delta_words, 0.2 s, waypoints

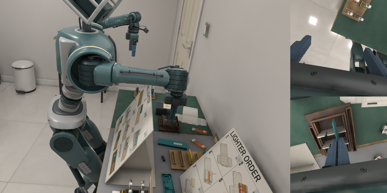R 216 637 1053, 0 100 -1, 100 -1 -2, 1. L -38 427 1434, 0 100 0, 20 0 -98, 110. Base. Camera 708, 5 46 89, 99 -11 0

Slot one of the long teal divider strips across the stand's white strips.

R down 7 close 1 L right 0
